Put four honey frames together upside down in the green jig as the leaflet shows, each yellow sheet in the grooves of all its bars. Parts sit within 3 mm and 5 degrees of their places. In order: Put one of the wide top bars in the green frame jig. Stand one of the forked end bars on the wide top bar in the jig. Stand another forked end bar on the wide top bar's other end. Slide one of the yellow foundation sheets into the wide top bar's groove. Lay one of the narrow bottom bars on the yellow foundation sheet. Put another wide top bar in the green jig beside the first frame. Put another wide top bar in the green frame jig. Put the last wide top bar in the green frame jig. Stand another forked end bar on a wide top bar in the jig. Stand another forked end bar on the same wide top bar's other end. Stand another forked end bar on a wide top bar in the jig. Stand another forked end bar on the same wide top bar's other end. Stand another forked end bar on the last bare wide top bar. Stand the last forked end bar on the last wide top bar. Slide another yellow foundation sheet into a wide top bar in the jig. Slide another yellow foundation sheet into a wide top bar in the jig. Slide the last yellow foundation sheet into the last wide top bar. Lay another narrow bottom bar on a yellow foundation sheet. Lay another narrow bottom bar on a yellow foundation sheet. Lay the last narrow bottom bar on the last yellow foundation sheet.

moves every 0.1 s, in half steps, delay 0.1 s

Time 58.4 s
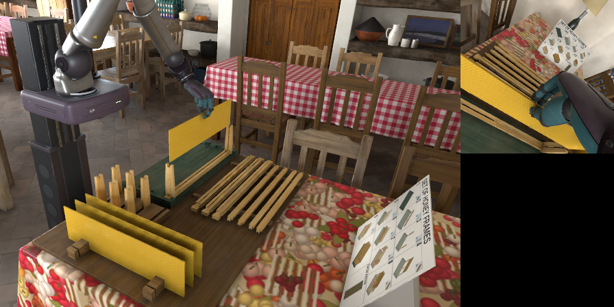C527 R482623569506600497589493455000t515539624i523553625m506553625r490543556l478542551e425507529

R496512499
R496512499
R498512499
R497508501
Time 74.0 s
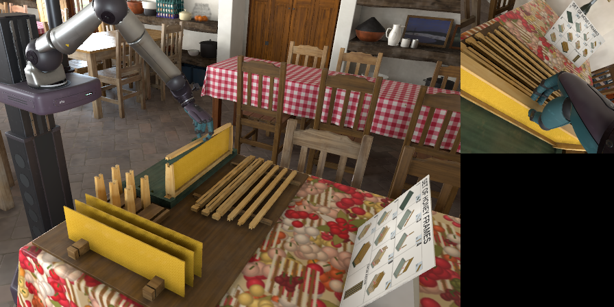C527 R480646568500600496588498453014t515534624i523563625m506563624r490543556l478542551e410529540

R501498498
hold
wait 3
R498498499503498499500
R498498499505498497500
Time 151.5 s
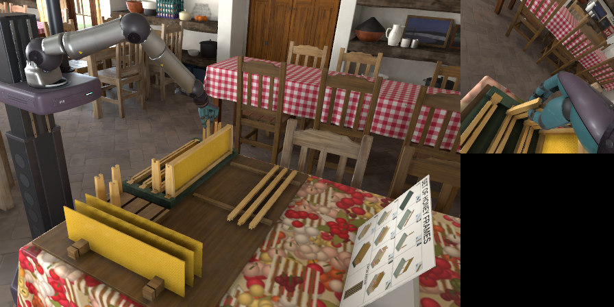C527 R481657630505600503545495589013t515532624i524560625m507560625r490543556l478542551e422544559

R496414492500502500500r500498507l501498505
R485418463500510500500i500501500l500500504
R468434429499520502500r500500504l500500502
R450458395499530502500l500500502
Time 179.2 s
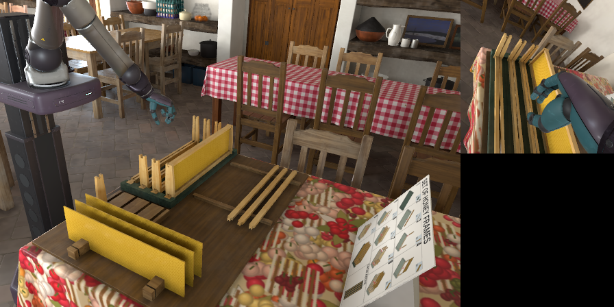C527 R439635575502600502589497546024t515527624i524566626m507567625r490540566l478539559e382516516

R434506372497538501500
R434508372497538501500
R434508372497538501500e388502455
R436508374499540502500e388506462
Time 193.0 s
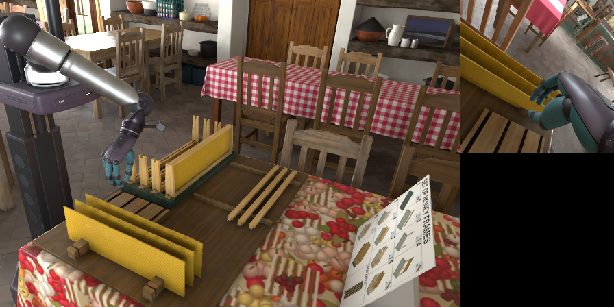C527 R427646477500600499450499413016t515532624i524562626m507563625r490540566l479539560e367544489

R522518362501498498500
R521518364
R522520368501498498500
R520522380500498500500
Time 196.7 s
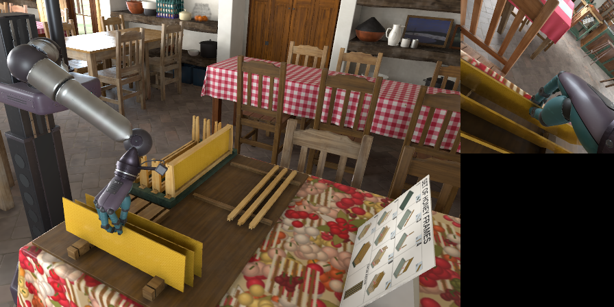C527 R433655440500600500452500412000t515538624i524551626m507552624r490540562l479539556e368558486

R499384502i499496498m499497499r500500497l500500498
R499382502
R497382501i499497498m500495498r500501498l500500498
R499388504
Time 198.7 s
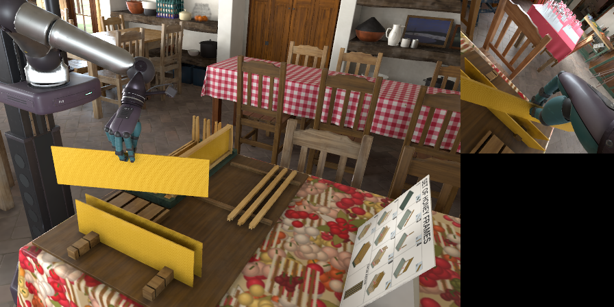C527 R439616466499600499477499403000t514538625i523550625m506554624r490543556l478542551e361530494

R537500638502462501500e529490516
R537498638499462502500e537490521
R537500638499462502500e543492522
R537500638499462502500e547494524
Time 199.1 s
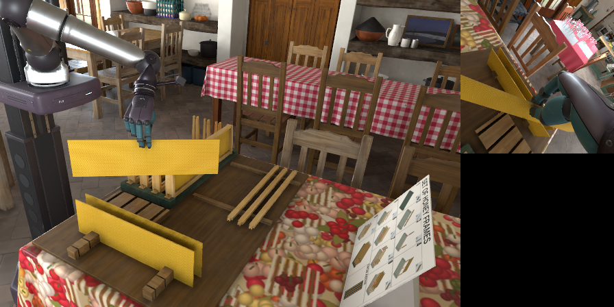C527 R446616491499600499502499400000t514538625i523550625m506554624r490543556l478542551e367527498

R538500636500460500500e551496525
R538500636500460500500e554500528
R536500636500460500500t504514495i500498499e558504529
R535500638500462500500
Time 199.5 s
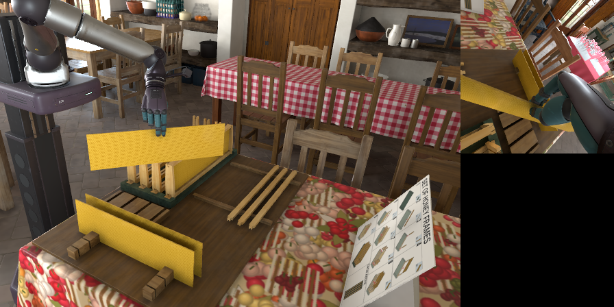C527 R453616513498600498524498403000t514538625i523550625m506554624r490543556l478542551e375527502

R535500638500462500500
R535500638499462502500
R536500636499460502500e568512543
R536500636499460502500e569516546
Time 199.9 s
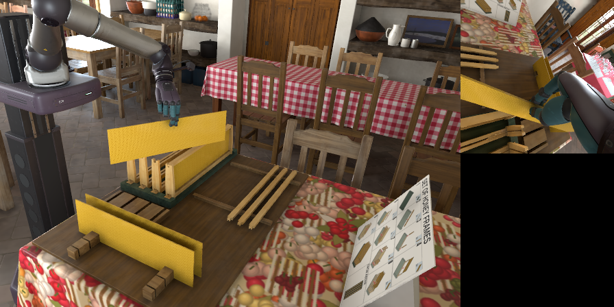C527 R458616532498600497541498409000t514539625i524550626m506554624r490543556l478542551e383527507

R536500636500460500500e568518549
R536500636500462500500e567518553
R536502636501462498500e566520557
R530508629500464500500e562522556
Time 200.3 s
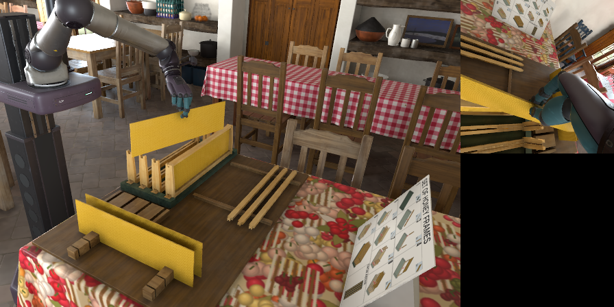C527 R465617554498600496561498420000t514539625i524550626m506554624r490543556l478542551e394530514

R521518616500466500500e556524554
R511528583498474499500e544524539
R502534547
R498526518501494498500
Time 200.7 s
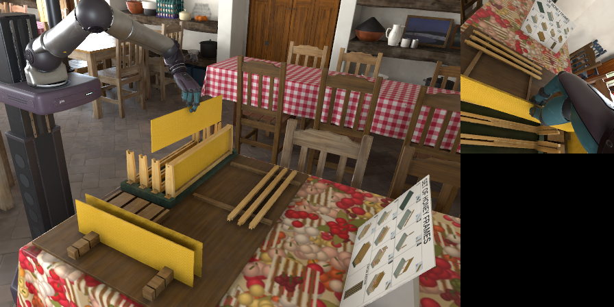C527 R469620575499600495575498434000t514539625i524550626m506554624r490543556l478542551e405534524

R496514505
hold
hold
hold
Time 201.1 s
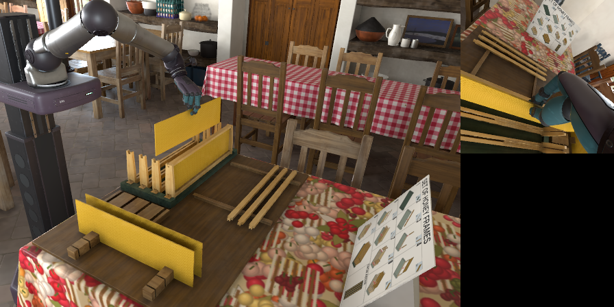C527 R469623576499600495576498435000t514539625i524550626m506554624r490543556l478542551e406535524

hold
hold
R497498497
R496498494t505515495
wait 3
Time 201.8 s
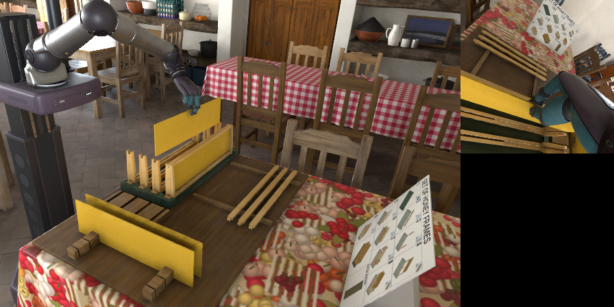C527 R469623576499600495576498435000t515539625i524550626m506554624r490543556l478542551e406535524

hold
R496496499
R496492499
R496492499500498500500
R494496500503494499500
R494500500504494499500
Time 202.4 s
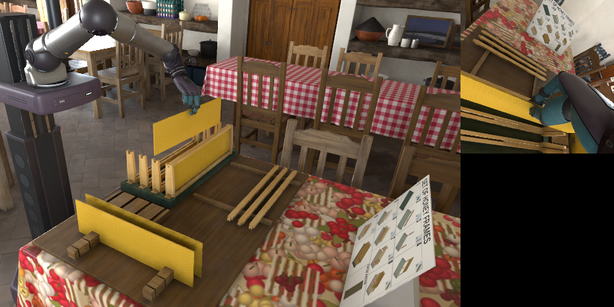C527 R469622576499600495576498435000t515539625i524550626m506554624r490543556l478542551e405535524

hold
R496500499502498501500
R496504499
R496508499
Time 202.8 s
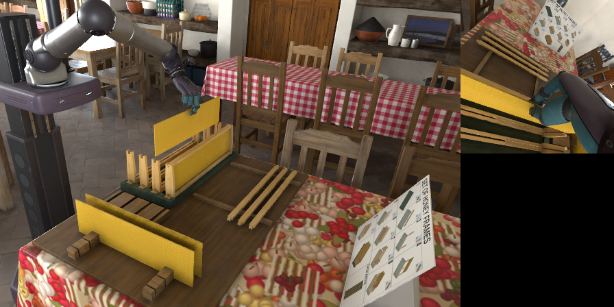C527 R469623576500600497578499438000t515539625i524550626m506554624r490543556l478542551e405535523

R496510499
R496510499
R497510501
R498510499
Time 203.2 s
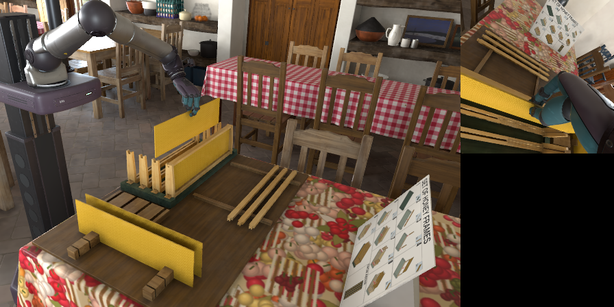C527 R469624576499600497578499438000t515539625i524550626m506554624r490543556l478542551e405536523

R498512499
R498510499
R499506502
R499504504
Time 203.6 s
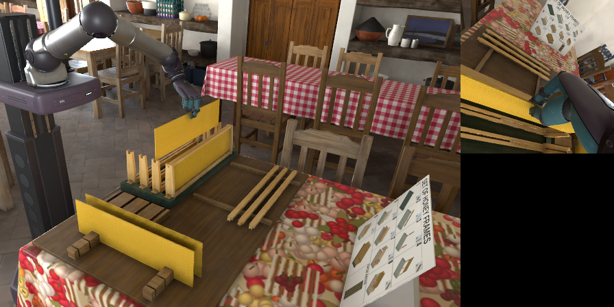C527 R469627576499600497578499438000t515539625i524550626m506554624r490543556l478542551e406537523

R497506501
R496508499
R495508496503500499500
R495506496
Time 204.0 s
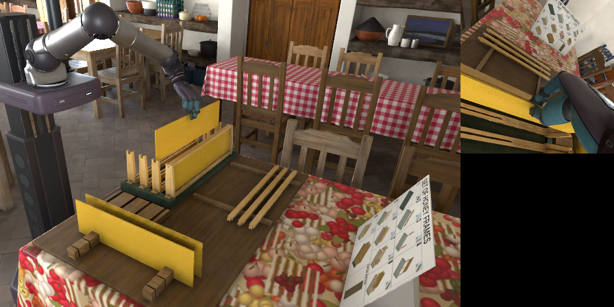C527 R469628576499600497578499438000t515539625i524550626m506554624r490543556l478542551e406537523

hold
hold
hold
hold
R496502499
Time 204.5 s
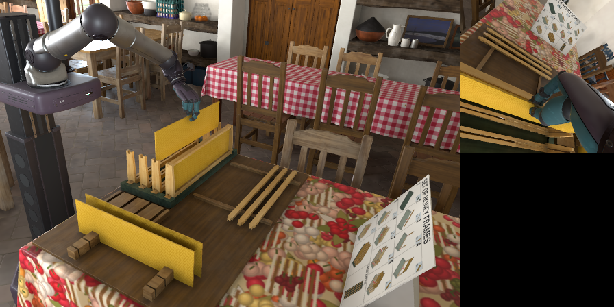C527 R469629576500600498578499438000t515539625i524550626m506554624r490543556l478542551e406538523

R496506499
R498508499
R498504499
hold
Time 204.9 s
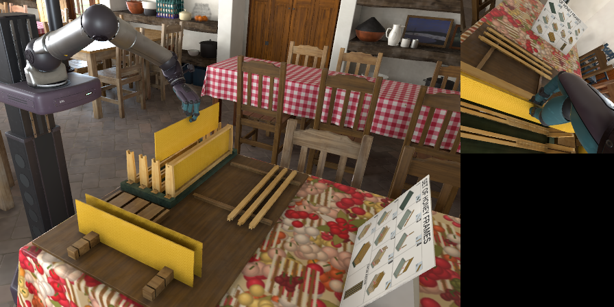C527 R469630576500600498578499438000t515539625i524550626m506554624r490543556l478542551e407538523

hold
R496514499
R496532499e511526497
R496552499
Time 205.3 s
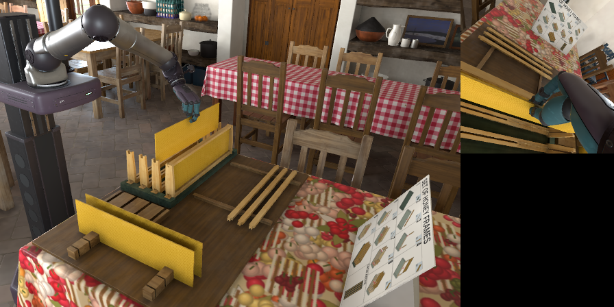C527 R469632576500600498578499438000t515539625i524550626m506554624r490543556l478542551e407540523

R496562499501500498500
R498566499
R496568499
R496568499503500499500
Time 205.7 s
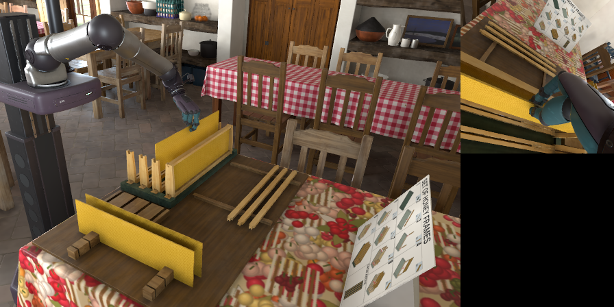C527 R469641576500600498578499438000t515539625i524550626m506554624r490543556l478542551e410545523

R497566497
R497558497e514542502
R498546499e512538502
R496534499
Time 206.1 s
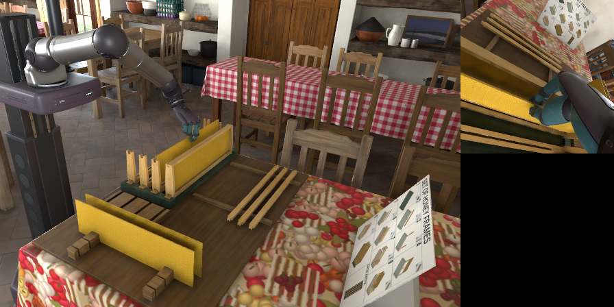C527 R469652575500600499578499438000t515539625i524551626m506554624r490543556l478542551e413551524

R498524499
hold
hold
R496500499
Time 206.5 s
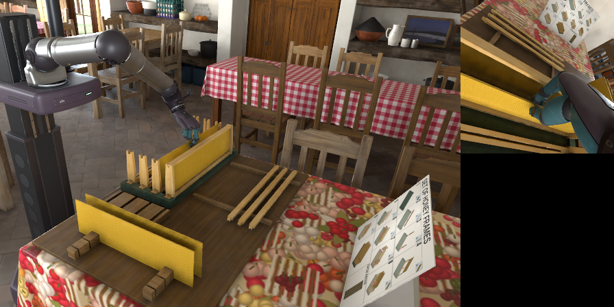C527 R469656575501600499578499438000t515539625i524550626m506554624r490543556l478542551e414555524

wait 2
Rt502508498i500499500m500497499
R498498499t499500500i500501500m500499500
R498496499t500498500i500502501m500502500
R498492499t500496500i500505501m500504500
R496476499t501492499i500513500m500510500r500499502l500499501
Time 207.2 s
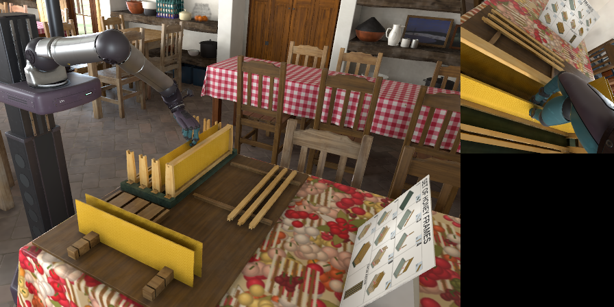C527 R469656575500600499578499438002t514536625i524551626m506555625r490543556l478542551e414555524

R496454499i500513500m500507500r500496504l501498505
R490426499t501497500i500509499m500503501r500499505l500499503
R482404496i500503499r500499503l501499505e470438484
R473394474500506500500r500501504l501499504e455430471
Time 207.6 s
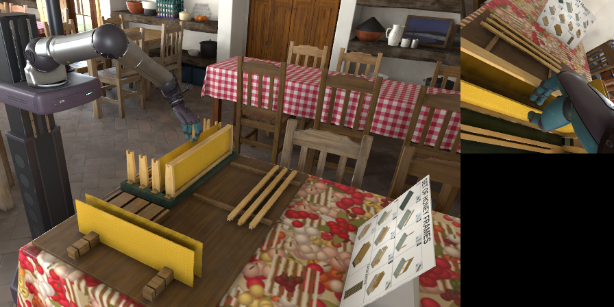C527 R468649575501600499578499438018t515530624i524563626m506562625r490541560l478541554e412551524

R468400443500514500500t500501500i500499500e441432456
R471428409500522500500r500500503l500499502e434444445
R474458384500526500500e433462440
R481486370500530500500r500500502l500500501e437480442
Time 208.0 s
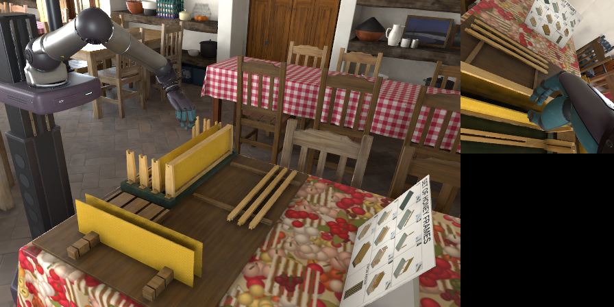C527 R464634566501600499573499432016t515531625i524563626m506562626r490541564l479539559e404540518

R485502365500530500500r500499502e441492443
R486512363500530500500e442498445
R486516361500530500500e446502451
R486516361500532500500e448504454
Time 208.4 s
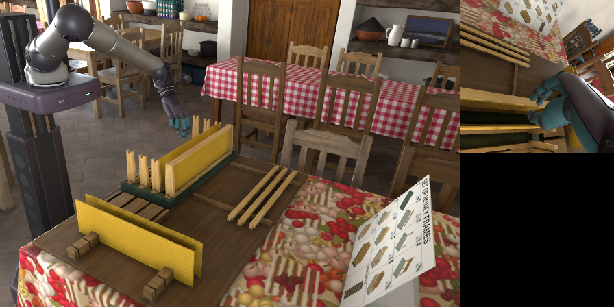C527 R461634545501600499561499421016t515531625i524562626m506562626r490540566l479539559e394538508

R488516362500532500500e452506459
R488516363500532500500e455510462
R486516361500532500500e457512465
R484516362500532500500e457514465
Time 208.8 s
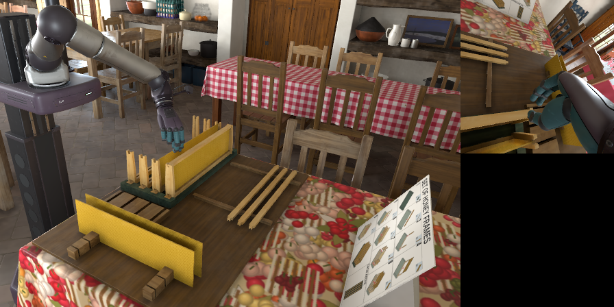C527 R460637522500600500546500411016t515531625i524562626m506562626r490540566l479539559e385538501

R481516364500536500500e462516469
R476518366500538500500e467520472
R472520367500542500500e473524474
R466520371500544500500
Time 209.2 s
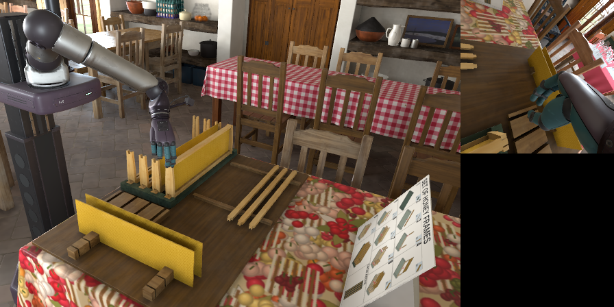C527 R457640500500600500527500404016t515531625i524562626m506562626r490540566l479539559e379541496

R462520378498546499500
R457520387498548499500
R457520393498548499500
R456520397500548500500e487530483
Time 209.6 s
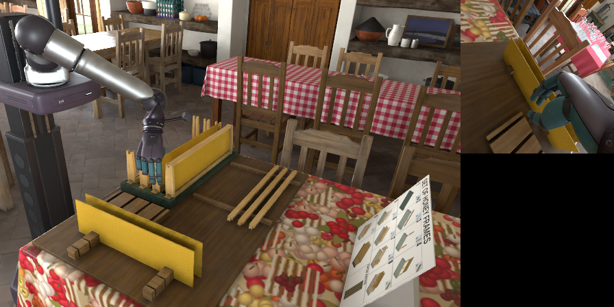C527 R450644478500600500498500400016t515531625i524562626m506562626r490540566l479539559e374545492

R455520399500548500500e487538481
R455520399500548500500e488536484
R455520399500548500500e494538485
R457522404500546500500e499538489
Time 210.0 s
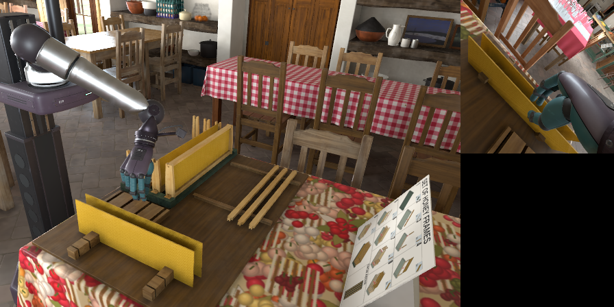C527 R444647463500600500475500403016t515531625i524562626m506562626r490540566l479539559e372549489

R459526411500542500500e501542490
R468534435498530499500e507544492
R481540460498518499500
R490532484
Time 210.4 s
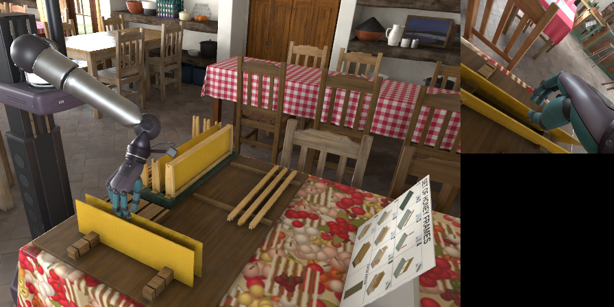C527 R438653449500600500453500412016t515531625i524562626m506562626r490540566l479539559e372557487

hold
hold
hold
hold
hold
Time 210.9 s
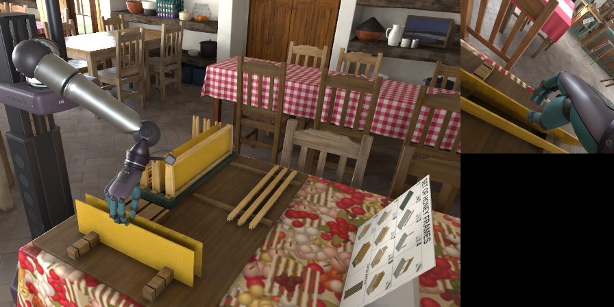C527 R437655448500600500452500412016t515531625i524562626m506562626r490540566l479539559e373559487

hold
R501498504
hold
R501498504
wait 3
R499510502
R499520504t500502499i500498499m500499499
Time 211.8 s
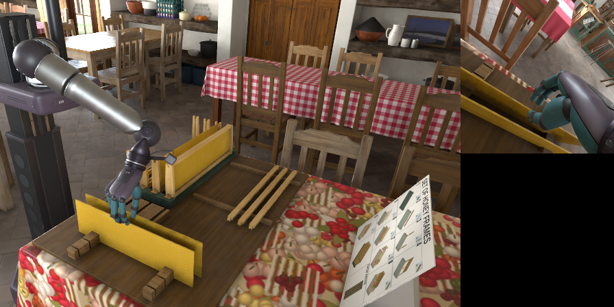C527 R438655449500600500452500412016t515531625i524562626m506562626r490540566l479539559e373559487

R499530504t500502500i500498500m500499500
R499534504t500501500i500499500
R499534502t500504499i500498499m500498499r500500499
R497532501t500504500i500495500m500495500r499500500
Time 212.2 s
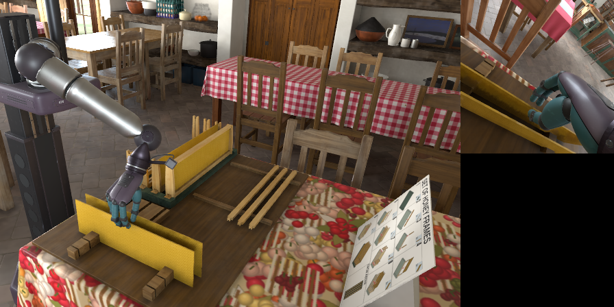C527 R438659449500600500452500412013t515533624i524561626m506561625r490540566l479539559e374561487

R497522501m500495500
R497512501t500503500i500496500m500496500
R499506502t500504500i500494500m500495500
Rm500495500r501500500
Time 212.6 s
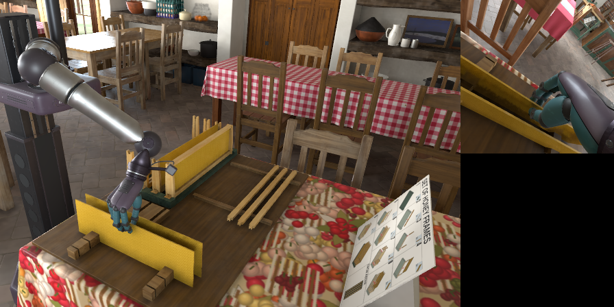C527 R438664449500600500452500412004t515537624i524556625m506556625r490540566l479539559e375564487

Rt500504500m500498500
R499496502t500504499i499498499m500499499
R499482502t501509497i498496498m499497498r500500497l500500498
R499464502t501512495i498493497m499494497l501500497
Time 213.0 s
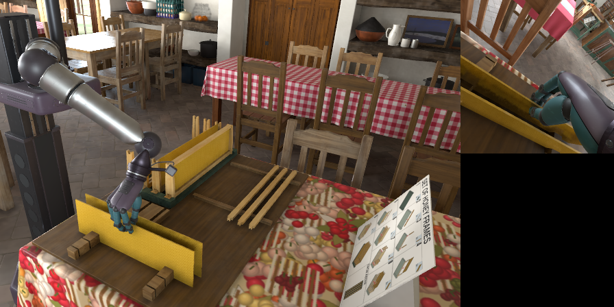C527 R438664449500600500452500412000t515538625i524553626m507554626r490540566l479539559e375564487

R497438501r500500497
R497420501t501512496i499492497m500493497r500500497l501501497
R497402501r500500497
R499392502r500500497l500500498
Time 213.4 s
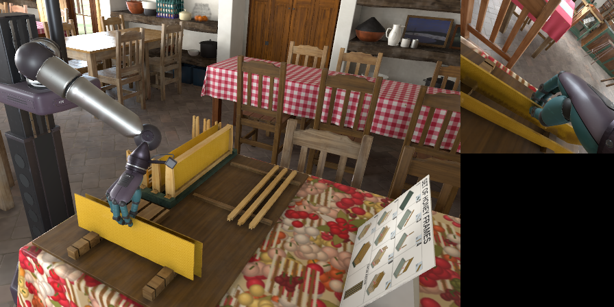C527 R438657449500600500452500412000t515539624i524553626m506553625r491540562l479540556e373559488

R499384502r500500497l500500498
R497382501e476438509
R499382502r499501498l500501498e480444510
R499388502
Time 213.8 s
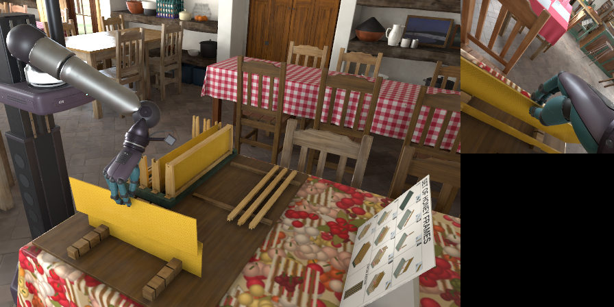C527 R438639449500600500452500412000t515539624i525552625m507553626r491540559l479540553e370548489

R499404502
R497424501r500501499l500501499
R497452501
hold
